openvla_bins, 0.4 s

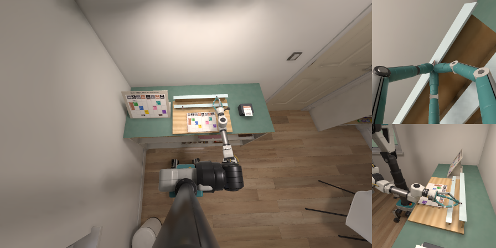R 313 -256 1255, -3 -83 56, 2 56 83, 0, tips 0 -7 199, 5 3 198, -5 3 199. Base. Camera 1194, 0 -38 -93

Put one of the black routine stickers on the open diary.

130 138 120 111 128 128 0 128 127 129 128 128 128 128 128 128 128 128 128
